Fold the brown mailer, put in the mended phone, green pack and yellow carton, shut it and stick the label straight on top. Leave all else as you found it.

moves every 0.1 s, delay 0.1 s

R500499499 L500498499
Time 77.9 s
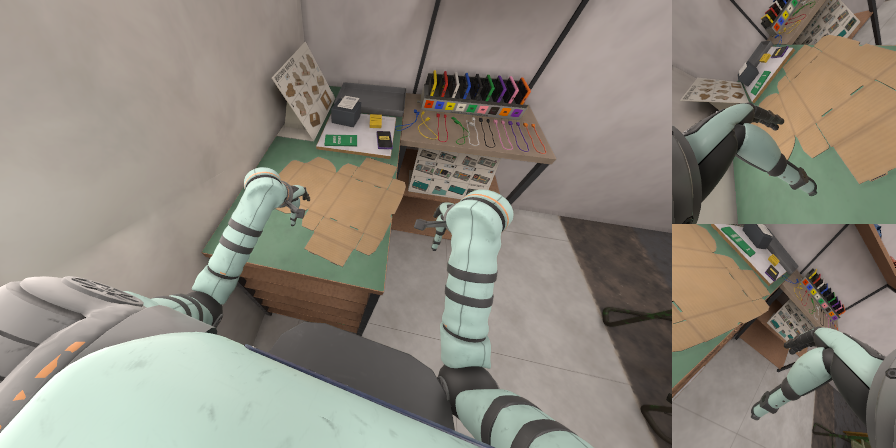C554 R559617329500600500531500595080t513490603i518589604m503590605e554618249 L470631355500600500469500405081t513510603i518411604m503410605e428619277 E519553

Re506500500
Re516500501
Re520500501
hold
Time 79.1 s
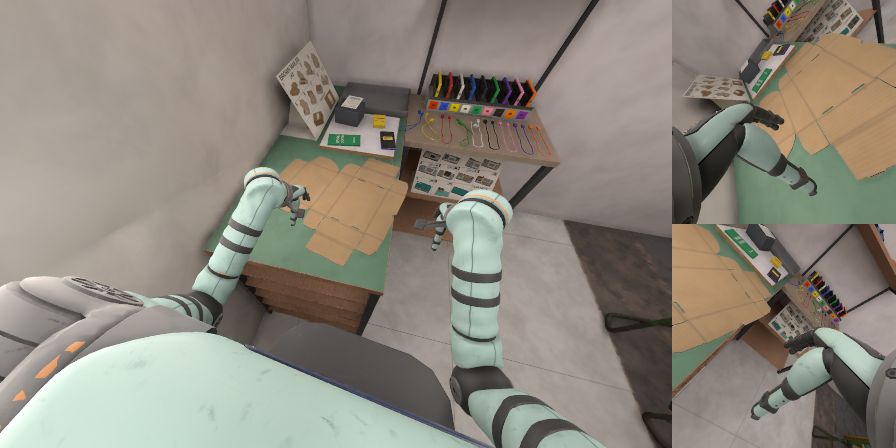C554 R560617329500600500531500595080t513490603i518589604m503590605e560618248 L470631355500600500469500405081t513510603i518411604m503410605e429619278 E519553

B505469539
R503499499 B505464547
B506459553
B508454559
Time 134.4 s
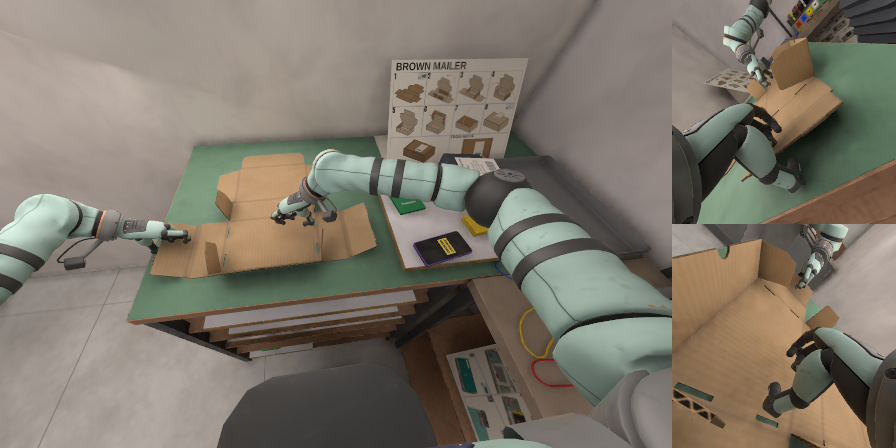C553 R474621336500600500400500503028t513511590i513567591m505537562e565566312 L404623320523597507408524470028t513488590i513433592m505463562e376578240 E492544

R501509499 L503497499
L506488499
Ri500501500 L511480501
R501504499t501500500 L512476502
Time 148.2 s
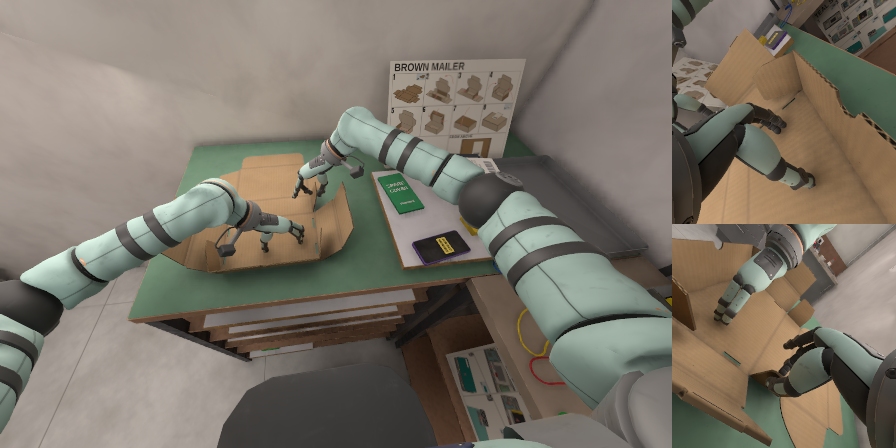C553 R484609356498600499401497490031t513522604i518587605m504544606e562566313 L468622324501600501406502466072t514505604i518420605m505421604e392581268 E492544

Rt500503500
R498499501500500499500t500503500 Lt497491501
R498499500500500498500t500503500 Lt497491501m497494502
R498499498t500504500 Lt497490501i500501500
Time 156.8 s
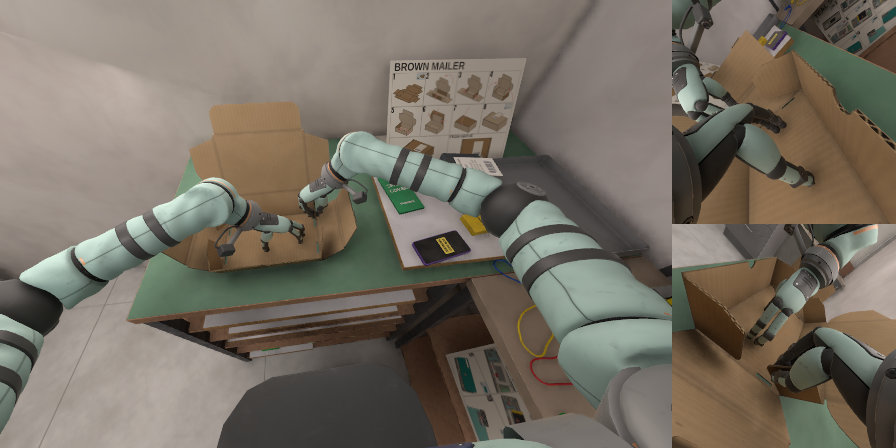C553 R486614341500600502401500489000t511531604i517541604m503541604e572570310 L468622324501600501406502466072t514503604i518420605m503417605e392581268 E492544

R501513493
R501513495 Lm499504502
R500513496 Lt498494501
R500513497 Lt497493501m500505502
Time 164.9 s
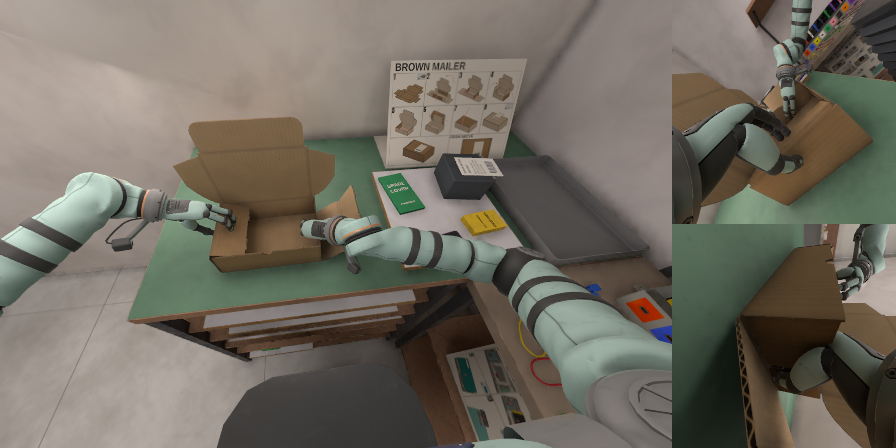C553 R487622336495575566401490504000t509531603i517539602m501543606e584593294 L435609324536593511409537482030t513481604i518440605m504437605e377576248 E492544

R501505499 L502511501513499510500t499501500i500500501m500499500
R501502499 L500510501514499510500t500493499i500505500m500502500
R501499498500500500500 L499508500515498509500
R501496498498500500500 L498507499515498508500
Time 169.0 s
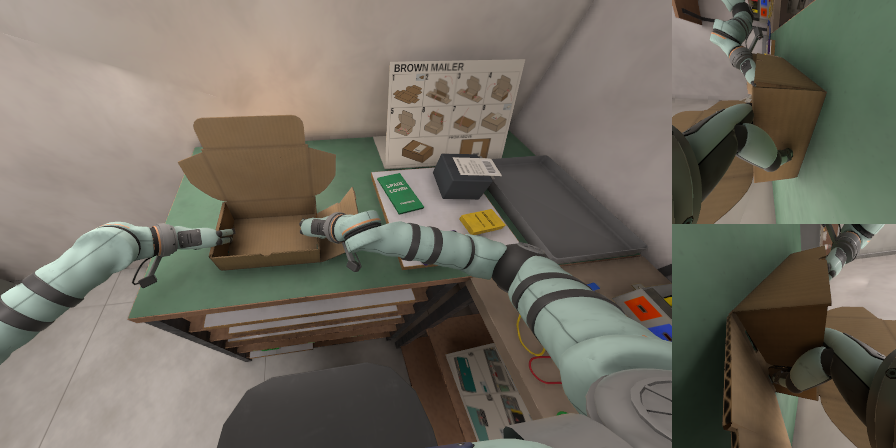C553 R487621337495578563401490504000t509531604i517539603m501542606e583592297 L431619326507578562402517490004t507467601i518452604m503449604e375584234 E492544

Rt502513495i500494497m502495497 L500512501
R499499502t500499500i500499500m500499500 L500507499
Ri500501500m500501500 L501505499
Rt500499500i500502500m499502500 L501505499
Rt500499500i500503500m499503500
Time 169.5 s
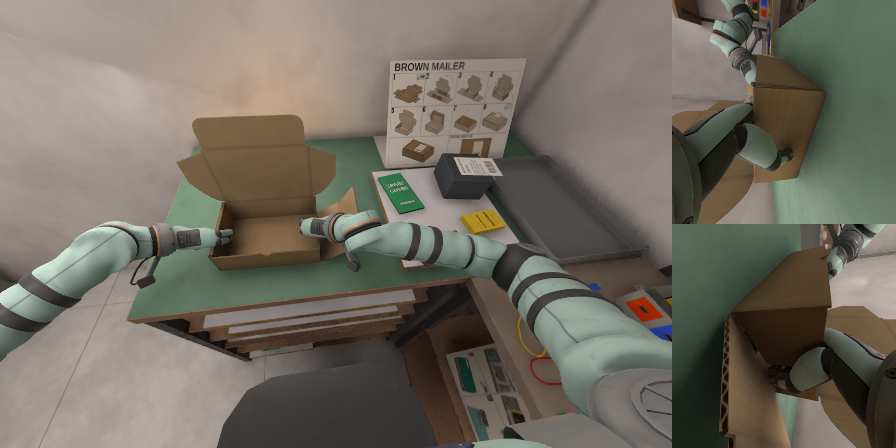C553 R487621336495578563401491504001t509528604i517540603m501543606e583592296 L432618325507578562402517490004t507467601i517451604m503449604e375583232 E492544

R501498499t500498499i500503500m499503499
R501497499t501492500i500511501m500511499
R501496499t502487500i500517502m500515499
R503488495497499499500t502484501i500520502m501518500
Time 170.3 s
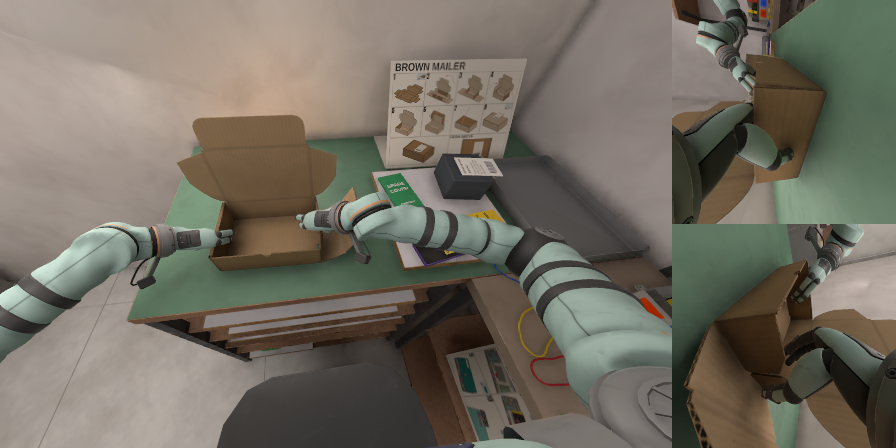C553 R490611332493584553400492500045t512509604i517567605m502567605e588582300 L432618325507578562402517490004t507467602i517451604m503449604e375583232 E492544

R521461502483494498500m501501500
R526465508483495498500
R534472513484496499500
R541481515485497499500
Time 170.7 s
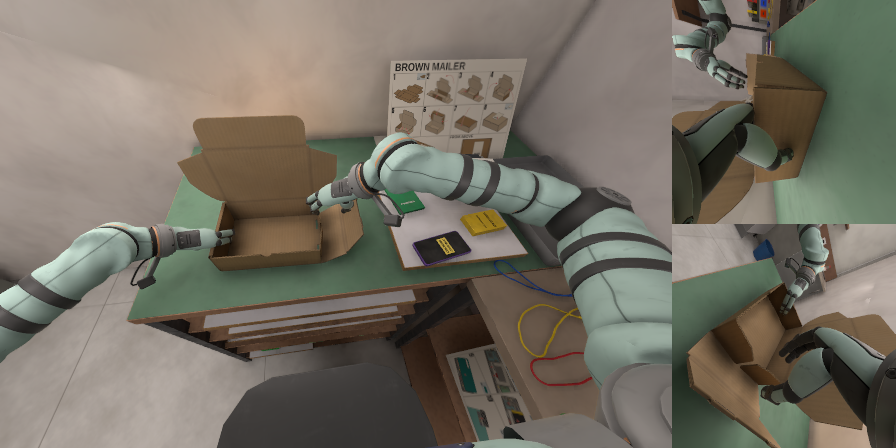C553 R499596332493595531400495493047t512509604i518569605m503569605e595563304 L432618325507578562402517491004t507467602i517451604m503449604e375583232 E492544

R545490515485497499500
R544498514485496499500
R541506513486496499500
R532518510490498499500
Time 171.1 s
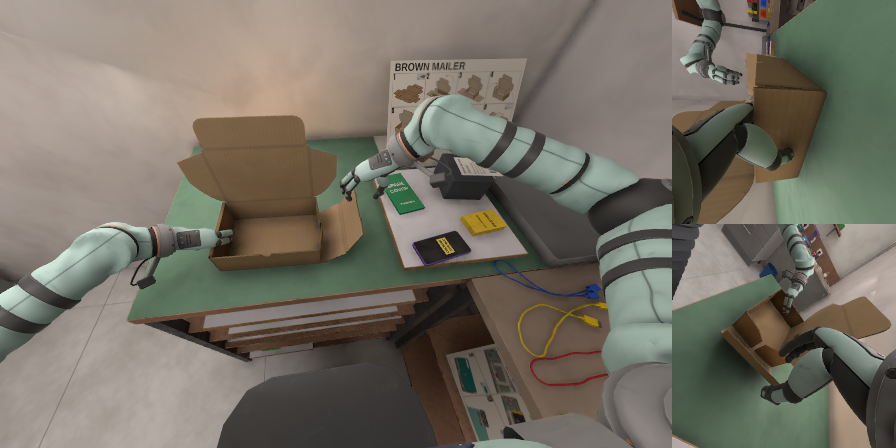C553 R517591338494599509401495488047t513509604i518569605m503569605e603556300 L432618325507578562402517491004t507467602i517451604m503449604e375583232 E492544

R520533505495499499500
R511537502
R505531501
R502519500
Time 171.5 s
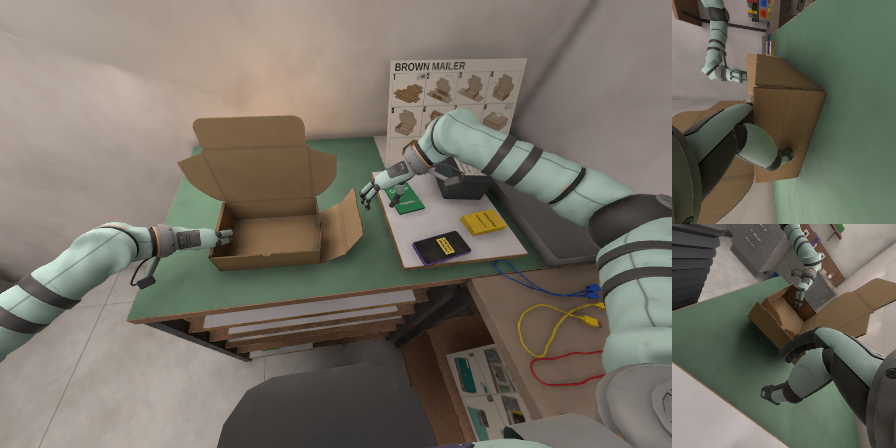C553 R527603340494600499401494486047t513509604i518569605m503569605e605562297 L432618325507578562402517491004t507467602i517451604m503449604e375583232 E492544

R500508499
hold
hold
hold
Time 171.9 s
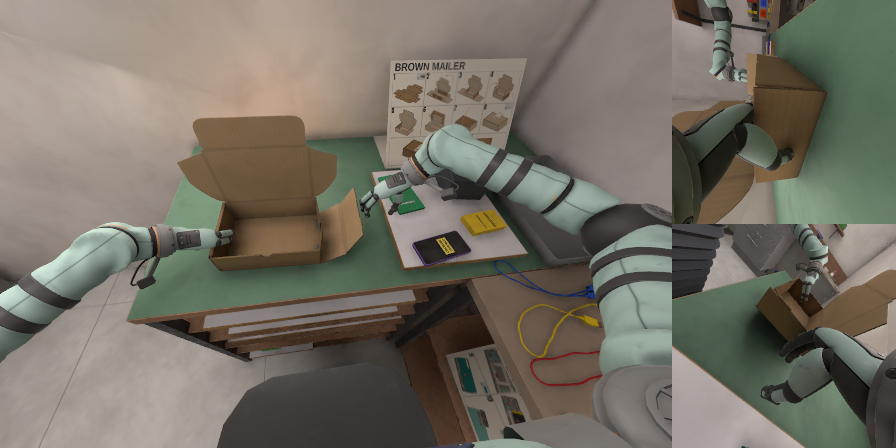C553 R527609340495600500401495486047t513509604i518569605m503569605e605565296 L432618325507578562402517491004t507467602i517451604m503449604e375583232 E492544

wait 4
R484495490500503503500
R467491482499505506500
R465486485499503508500
R469482493499501509500
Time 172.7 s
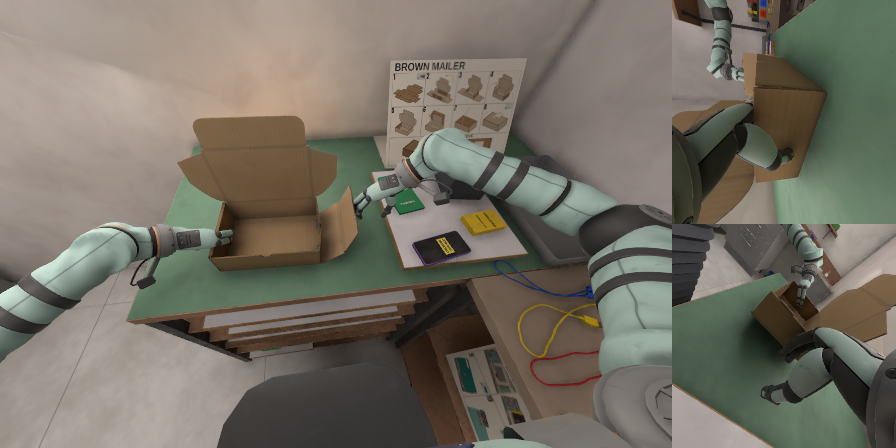C553 R520607337491600499401491490047t513509604i518569605m503569605e604566297 L432618325507578562402517491004t507467602i517451604m503449604e375583232 E492544

R469484496499500510500
R467490496499500511500
R466497496500500512500
R466502496500500512500
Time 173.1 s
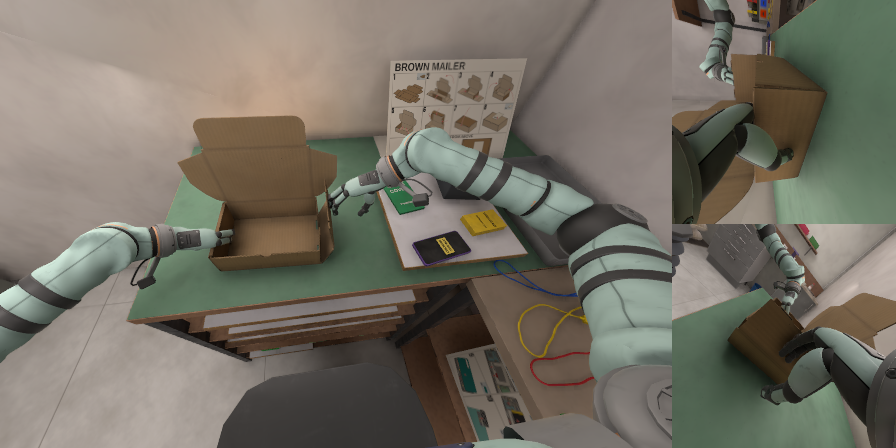C553 R506601334476597498403476491047t513509604i518569605m503569605e599569299 L432618325507578562402517491004t507467602i517451604m503449604e375583232 E492544

R468507496499500511500
R472512496499500509500t500501500
R477515497t500506500i500498500m500498500
R483515498501500499500t501510499i500495500m500497500
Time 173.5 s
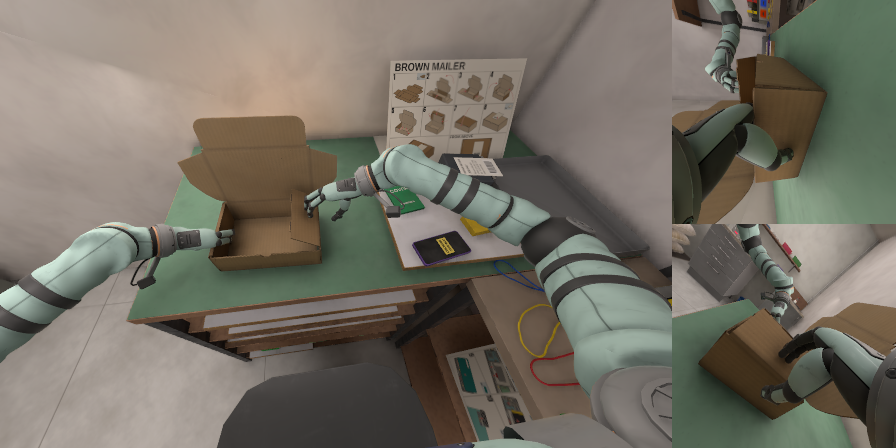C553 R491604332461592496408461492046t513510604i518567605m503569605e591579300 L432618325507578562402517491004t507467602i517451604m503449604e375583232 E492544

R489512499504501496500t501517498i499489499m500495500
R494508499507501495500t501516497i499489499m500494500
R498507500510500494500t500509499i500496500m500497500
R498510501513500494500t500505499i500501500m500501500
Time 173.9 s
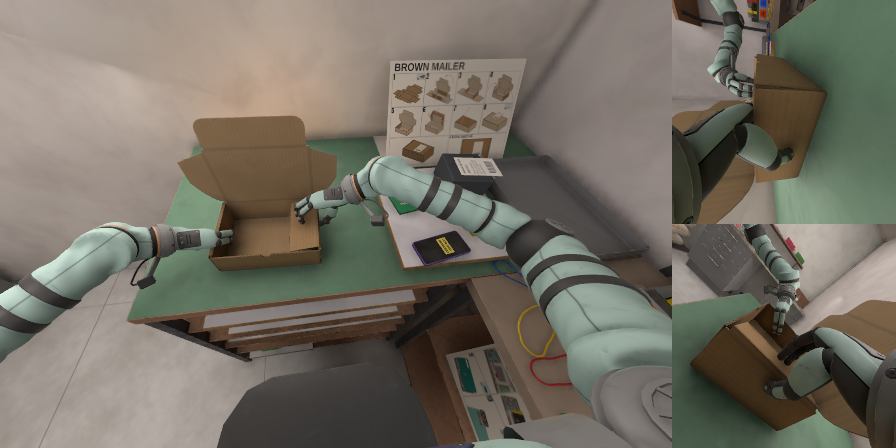C553 R486608332464593502407464490033t513516604i517561605m503563604e587580301 L432618325507578562402517491004t507467602i517451604m503449604e374583232 E492544

R497512501515501494500t499504500i500501500
R498513501516502495500t499503500
R500511501516502496500
R501509501516501497500t499505500i500499500
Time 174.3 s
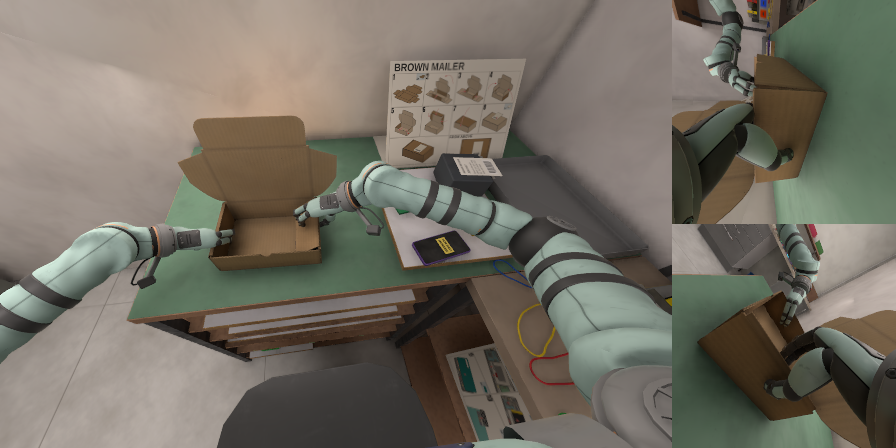C553 R486612333472593523404475485033t513517604i518562605m503564604e588580301 L432618325507578562402517491004t507467602i517451604m503449604e375583232 E492544

R502507501516501498500t500508499i500496500m500497500
R502506500514501499500t500509499i500495500m500496500
R502506501513501499500t500509499i500494500m500496500
R502506501512502499500t500510499i500493499m500496500
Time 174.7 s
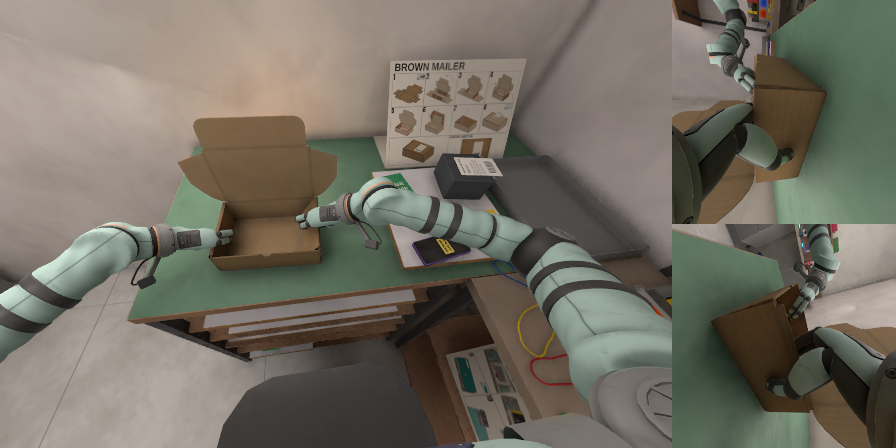C553 R487614333475587542404480482028t513520603i518560605m503563604e589584298 L432618325507578562402517491004t507467602i517451604m503449604e375583232 E492544

R503506501510501500500t501510498i500493499m500496500
R503506502508500500500t501511497i500493498m500496499
R501508502t502511497i500492498m500496499
R500509501t502511497i500490497m500496499
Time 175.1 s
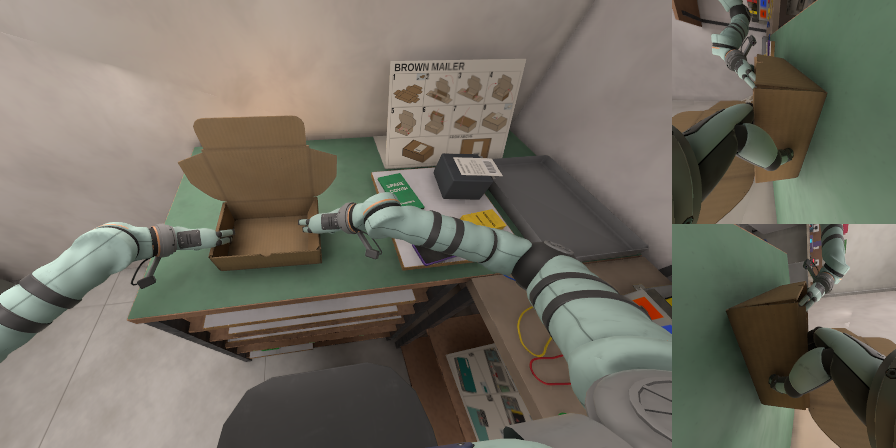C553 R488616334475579557403484480017t512526602i518556605m503557604e591588295 L432618325507578562402517491004t507467602i517451604m503449604e375583232 E492544

R501509502i499490498
Rt504512497
Rt505513497i500491498
R500505502t505513496i500491497m500498499
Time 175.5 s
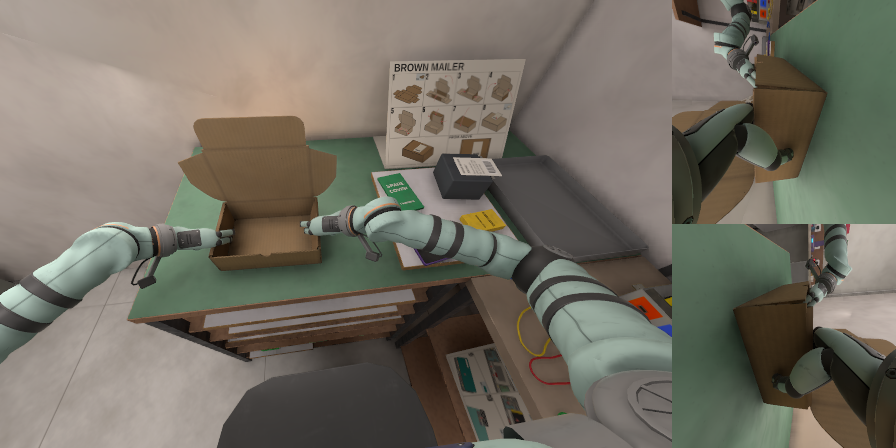C553 R488617334475578558403484480012t509529601i517553604m503554603e591589294 L432618325507578562402517491004t507467602i517451604m503449604e375583233 E492544

Rt505514496i500491497
Rt505514495i500490496
R499508502t505515495m500498499
R499511502t506516494i500489496m500497499
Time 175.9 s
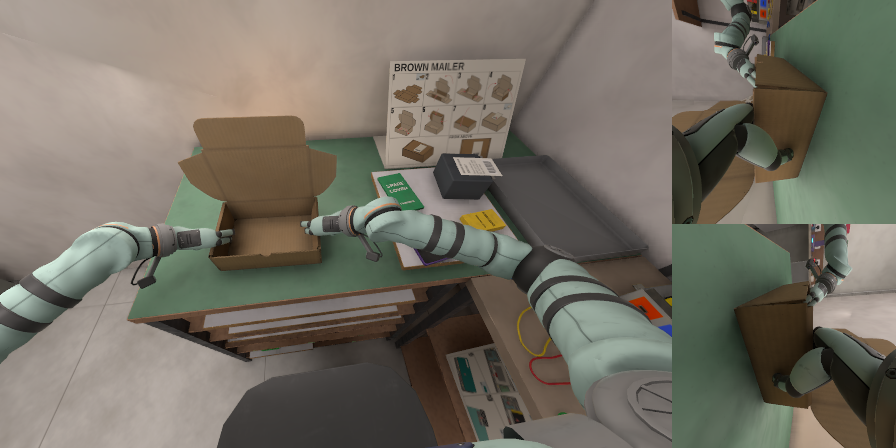C553 R489617334475578558403484480010t509530601i517553604m503553603e591589294 L432618325507578562402517491004t507467602i517451604m503449604e375583233 E492544

R498513502
R498514502t507516495i500489497
Rt507515495i500491497
hold
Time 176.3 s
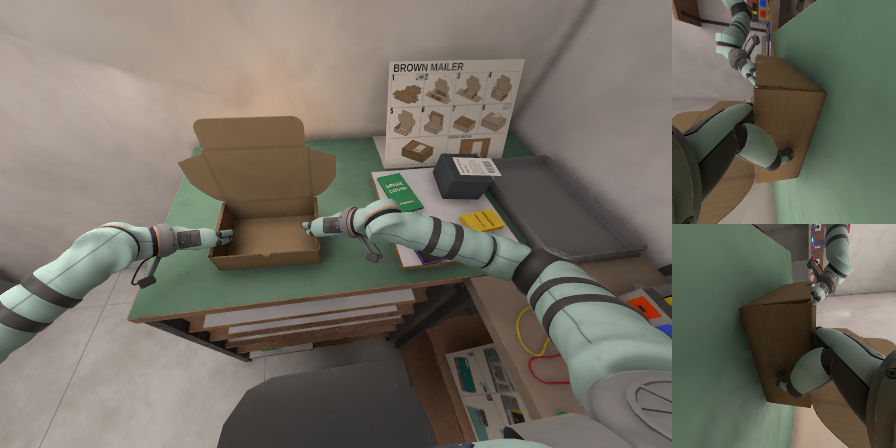C553 R489618334475578558403483480005t507532600i517549602m503551602e591590294 L431618326507578562402517491004t507467602i517451604m503449604e374584233 E492544

R497512503
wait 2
R497509503
R497506503
R497504503
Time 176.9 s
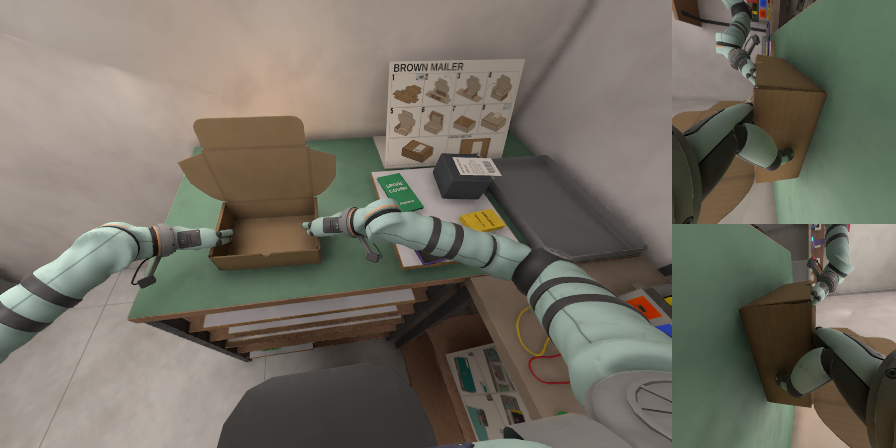C553 R489618334475578557403484481004t507533600i517548603m503551602e591590294 L431618326507578562402517491004t507467602i517451604m503449604e374584233 E492544

R497503502
R497503502
hold
R497506501
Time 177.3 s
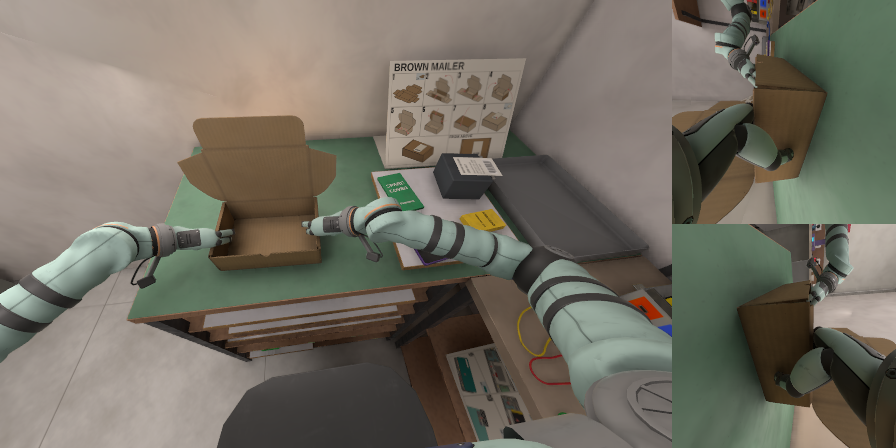C553 R489617334475578558403484481004t508532600i518548603m503551602e591589294 L432618325507578562402517491004t507467602i517451604m503449604e374583233 E492544

R497509501
R497511501
R497513501
hold
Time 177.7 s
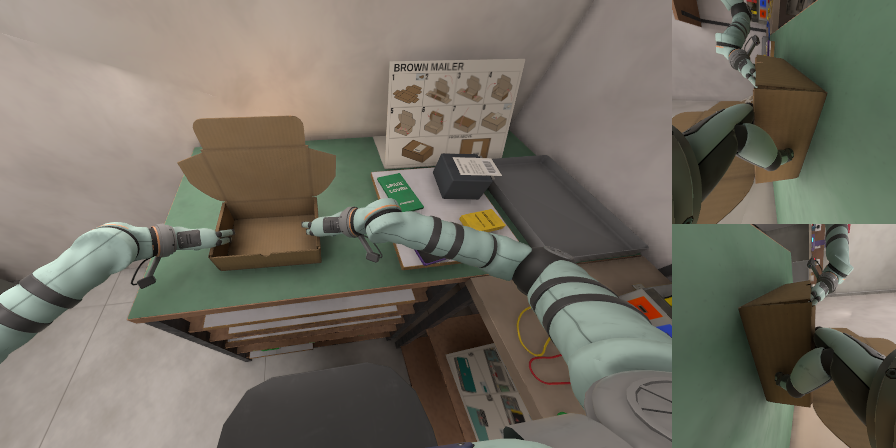C553 R489618334475578558403483480004t507533600i518548603m503551602e591590294 L431618325507578562402517491004t507467602i517451604m503449604e374584233 E492544

R497512502
hold
hold
R497513502t508512496i500494498
R497514502t508510497i500496498m500501500
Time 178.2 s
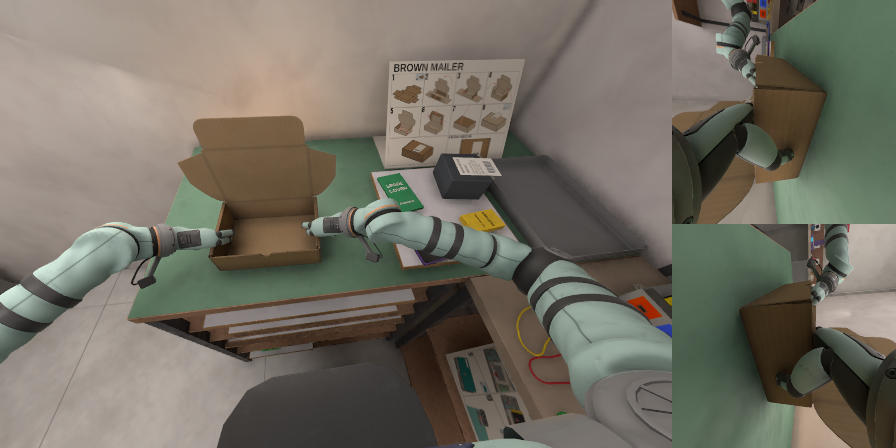C553 R489618334475578557403483481004t506533600i517548603m503551602e591590294 L431618325507578562402517491004t507467602i517451604m503449604e374584233 E492544

R497515502t508509498i500496499m500501501
Rt508508498i500497499
R497515503t508508499m500501501
R497515503
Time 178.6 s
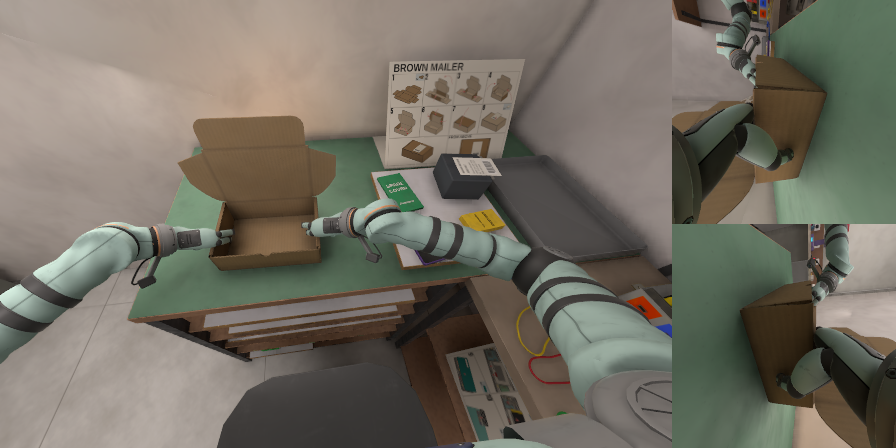C553 R489619334475578557403483481005t506532600i518548603m503552603e591590294 L431618326507578562402517491004t507467602i517451604m503449604e374584233 E492544

Rt508508499i500498499
hold
hold
R503504504500500498500 L504501502498503501500
R509497507498500497500t508508499i500499500 L510497505495504502500
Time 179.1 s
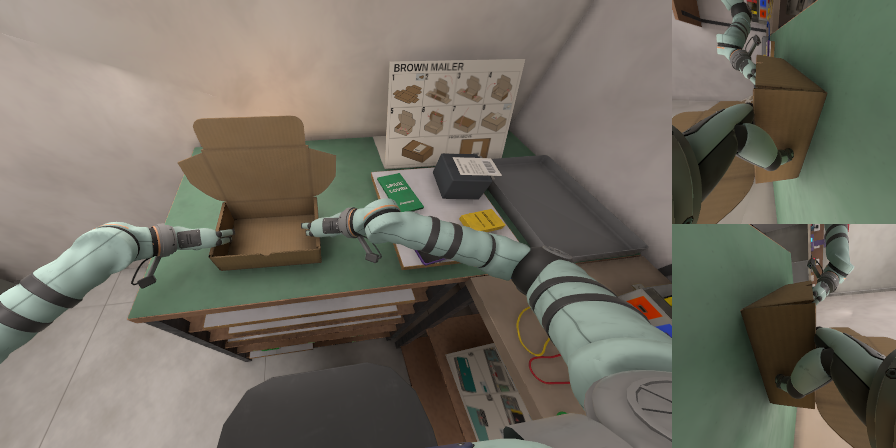C553 R489619334475579556403483481007t505531601i518548602m503552603e590590294 L432618325507578562402517491004t507467602i517451604m503449604e374584233 E492544

R517496514496501496500t507510498i500494499m500497500 L519497511493501502500i500507497m500502499
R524497518493501495500t506511497 L527498515491498503500t505487495m500501499
R526498518492501495500t504510497i499492498m500497499 L530498515490496504500
R525498517492501494500t504512496i499492497m500497499 L529498514490496504500t504487495
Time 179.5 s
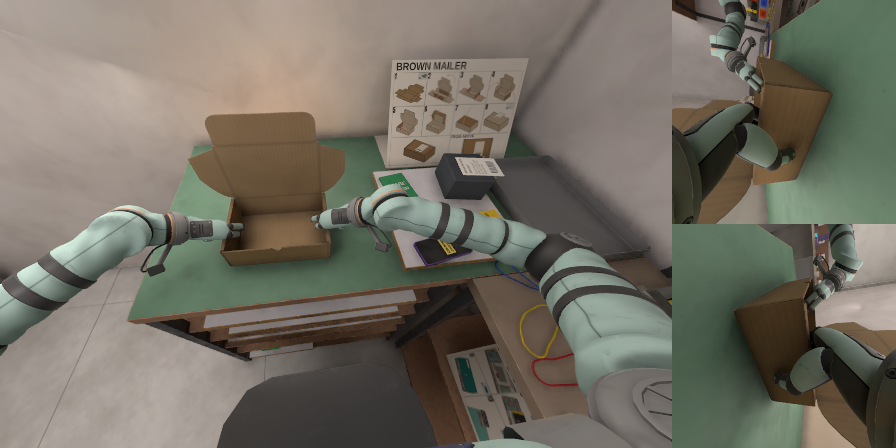C553 R496617338481584550402488483005t509532602i518549604m503551604e595581296 L439617328506584554401513490005t509468602i517452604m503450604e377581242 E492544

R519498514493501495500t504513496 L522499511492497503500i500507498m500501500
R512499509495501497500t503510497i500494498m500498500 L514499508494498502500t503490497i500505498
R506499504497500498500t501504499i500498500m501500500 L507499503t501497499i500502499m500501500
R502499501499500499500t500500499i500501500m500501500 Lt500501500i500499500m500499500
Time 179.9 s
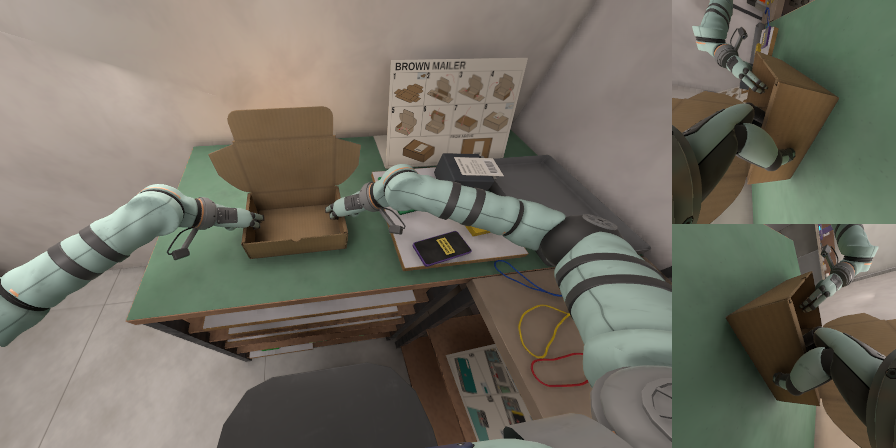C553 R503617343487589543401493485005t508531602i518548604m503550603e597574298 L447617333500590545402508484005t509468602i518452604m503450604e382580254 E492544

Rt500499500i500502500m500502500 L501500499t500501500m500498500
Rt501499500i500502500m500503500 Lt500501500i500498500m500497500
Rt501498500i500502500m500503500 Lt500501500i500497500m500497500
Rt501497500i500503500m500503500 Lt501505500i500495500m500495500
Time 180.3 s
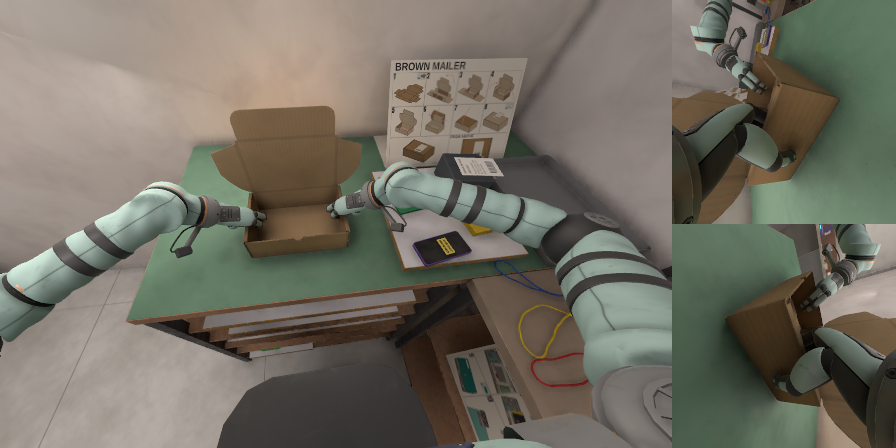C553 R504617344488590541401494486009t508529602i518550604m504552604e597573298 L448617334500590543402507484010t509471603i518450604m503448604e382580254 E492544

Ri500503500 Lt503508501i500494501m500496501
Rt501496501i500504501m500503501 Lt503507501i500495501m500496501
Rt502495501i500504501m500503501 Lt503504501
Rt503494502i500505501m500504501 L500498500t502503501i500496500m500497501
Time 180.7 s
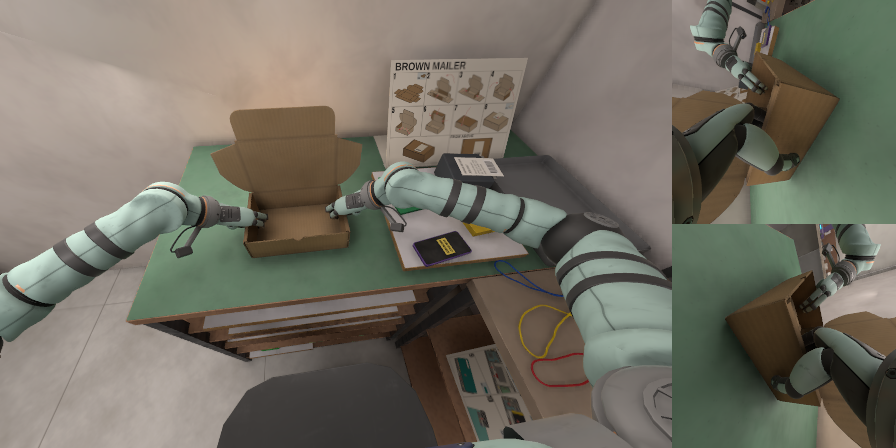C553 R504618344488590541401494486016t509526603i518554604m504555604e597573298 L448617334500590543402507484022t511478603i518444605m503443604e382580254 E492544

R501495499t503490501i500509500m500509500 L499496502t501508501i500491500m500492501
R501489500499500500500t502491501i500509500m500508501 L499492504499500500500
R501483500495500498500 L499485502495500501500i500495500m500495500
R501481499492501497500 L500480500492499501500
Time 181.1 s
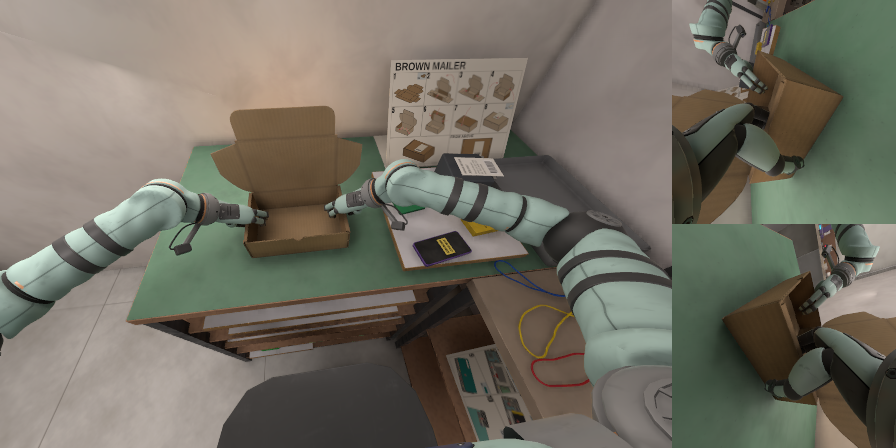C553 R505615344488591541401494486034t512516604i518563605m503563605e597572299 L448616335500591542402507484036t513485605i518436605m503436605e383579255 E492544

R500487498494501498500m500501500 L500486499494499500500
Rt500499500
R500498499
hold
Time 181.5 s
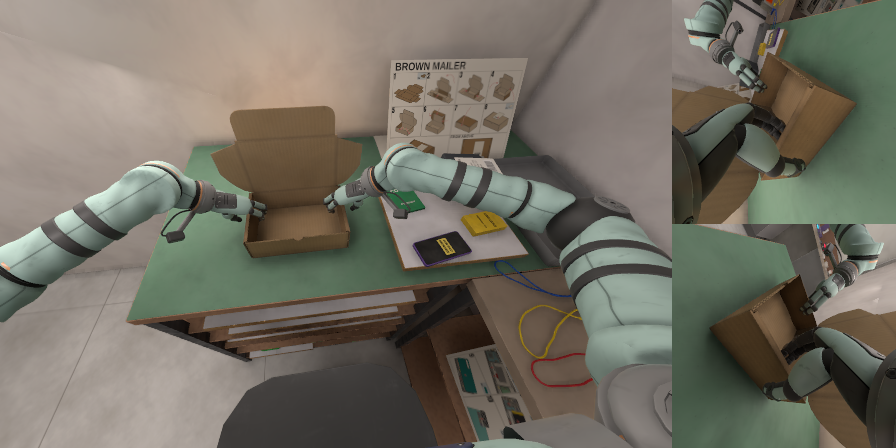C553 R505611344491594534401496487039t512513605i518565605m503565605e596567301 L447611335499594535402505483039t512487605i518434605m503435605e382574259 E492544

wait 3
R501499498
hold
hold
R500499499
L500499499
R500495499498500500500 L500494498499502500500t500505500i500496500m500495500
